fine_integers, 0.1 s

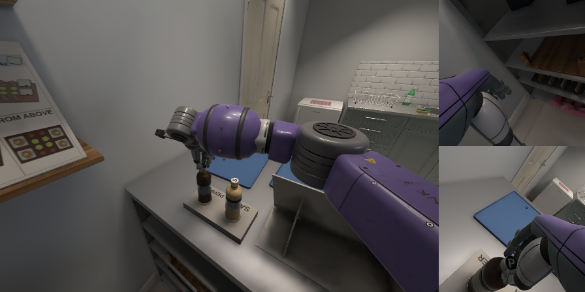R 594 2 1097, 0 -1 -100, 89 -46 0, 17, tips 14 30 124, 24 63 125, 6 63 125, -10 42 56. L 304 200 655, 0 -1 -100, -96 -30 0, 96, tips 15 12 123, 21 -106 124, 4 -106 125, -13 -107 122. Base. Head -6 29. Camera 130 -9 1430, 87 -9 -48, -10 -100 0
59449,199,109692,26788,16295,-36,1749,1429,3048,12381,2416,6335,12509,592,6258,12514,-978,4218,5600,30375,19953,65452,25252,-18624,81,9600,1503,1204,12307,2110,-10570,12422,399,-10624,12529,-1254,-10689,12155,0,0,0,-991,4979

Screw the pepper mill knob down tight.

59446,200,109692,26811,16282,-51,292,1430,3150,12380,2417,6237,12509,592,6158,12513,-978,4318,5600,30349,19959,65435,25250,-18623,79,9600,1500,1196,12309,2112,-10563,12425,399,-10616,12531,-1257,-10692,12153,-20,4,2,-974,4964
